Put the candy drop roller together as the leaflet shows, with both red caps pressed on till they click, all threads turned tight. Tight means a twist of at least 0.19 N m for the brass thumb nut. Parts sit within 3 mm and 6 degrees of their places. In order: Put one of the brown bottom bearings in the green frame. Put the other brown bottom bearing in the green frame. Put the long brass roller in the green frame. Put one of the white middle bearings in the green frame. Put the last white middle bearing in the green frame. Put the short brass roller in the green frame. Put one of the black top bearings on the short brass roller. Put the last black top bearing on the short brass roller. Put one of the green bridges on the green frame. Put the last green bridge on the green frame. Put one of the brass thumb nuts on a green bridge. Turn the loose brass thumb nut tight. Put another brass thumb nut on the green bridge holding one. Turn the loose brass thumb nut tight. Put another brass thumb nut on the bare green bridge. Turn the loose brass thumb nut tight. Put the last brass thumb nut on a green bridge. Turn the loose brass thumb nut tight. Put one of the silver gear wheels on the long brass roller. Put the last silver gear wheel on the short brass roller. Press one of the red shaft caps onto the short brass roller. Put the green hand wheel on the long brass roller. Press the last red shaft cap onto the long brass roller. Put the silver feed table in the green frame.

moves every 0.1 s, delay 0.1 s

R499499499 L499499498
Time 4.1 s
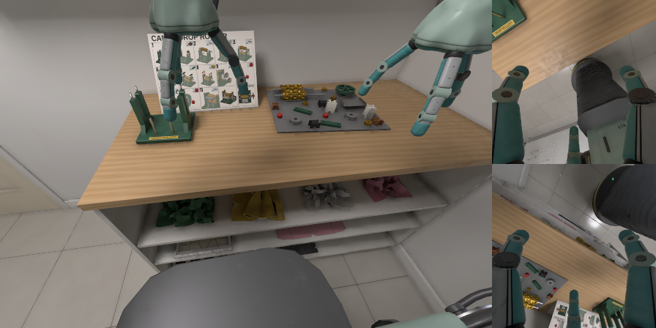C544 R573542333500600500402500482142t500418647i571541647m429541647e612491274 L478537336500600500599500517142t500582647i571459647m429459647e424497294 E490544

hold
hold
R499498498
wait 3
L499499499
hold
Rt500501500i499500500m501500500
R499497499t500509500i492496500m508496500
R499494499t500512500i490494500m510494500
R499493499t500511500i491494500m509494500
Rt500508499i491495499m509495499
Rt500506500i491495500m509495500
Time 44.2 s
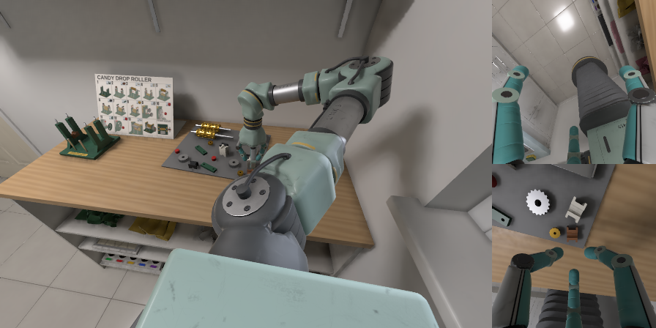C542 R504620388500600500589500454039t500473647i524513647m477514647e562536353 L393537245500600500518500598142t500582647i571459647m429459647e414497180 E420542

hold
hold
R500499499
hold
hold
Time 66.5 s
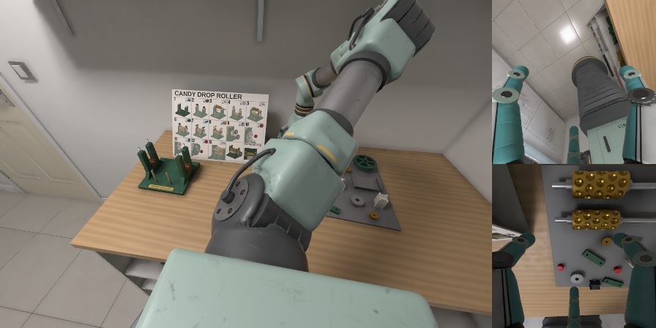C542 R550615402499600500573500432129t500427646i563536646m437537647e560515345 L393537245500600500518500598142t500582647i571459647m429459647e414497180 E420542

R519516502
hold
R503502499
hold
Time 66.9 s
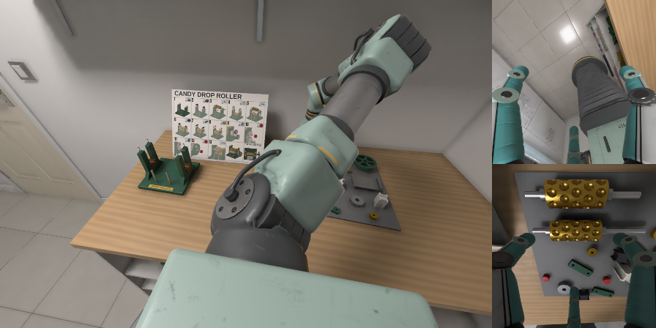C542 R559621404500600500573500432129t500427646i563536646m437537647e562521346 L393537245500600500518500598142t500582647i571459647m429459647e414497180 E420542

hold
hold
hold
hold
hold
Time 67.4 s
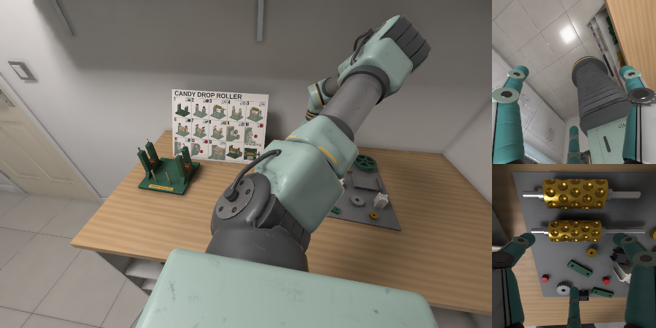C542 R559621404500600500573500432129t500427646i563536646m437537647e563521346 L393537245500600500518500598142t500582647i571459647m429459647e414497180 E420542

R499499500
hold
hold
R501499500
hold
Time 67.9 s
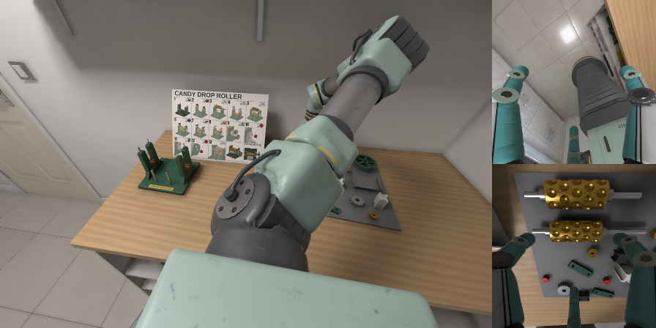C542 R559621404500600500573500432129t500427646i563536646m437537647e562521346 L393537245500600500518500598142t500582647i571459647m429459647e414497180 E420542

hold
hold
R502507498501501500500
R503515497
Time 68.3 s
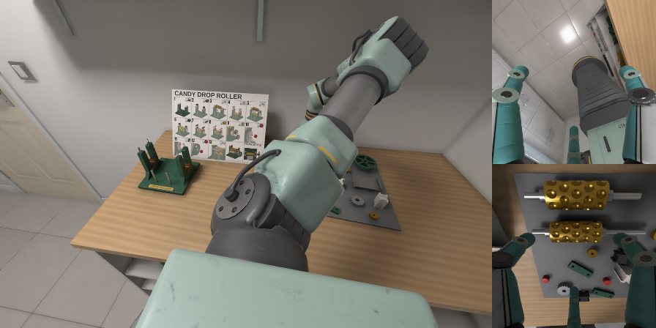C542 R559622404500600500573500432129t500427646i563536646m437537647e562521347 L393537245500600500518500598142t500582647i571459647m429459647e414497180 E420542

R504522496
R503522497500501500500
R502521498
R501519499
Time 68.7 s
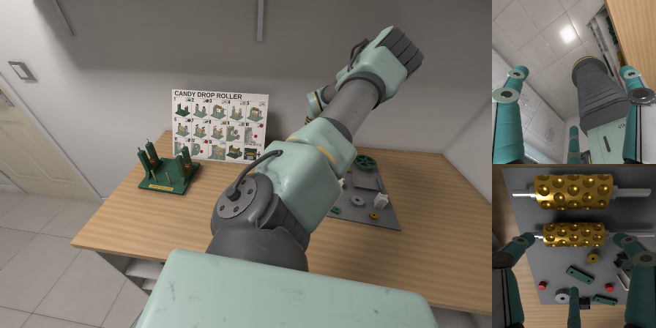C542 R560628404500600500572500431129t500427646i563536646m437537647e563525348 L393537245500600500518500598142t500582647i571459647m429459647e414497180 E420542

R501513499
hold
hold
Rt500504500i496498500m502498499
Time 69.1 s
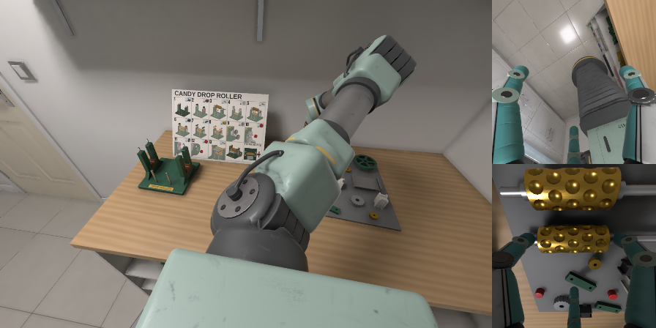C542 R560633404500600500572500431129t500427646i563536646m437537647e563528349 L393537245500600500518500598142t500582647i571459647m429459647e414497180 E420542

Rt500512500i489494500m509494499
Ri489494500m510494500
Rt500509500i489494500m511494500
Rt500495500i500500501m511494500
Rm510494500
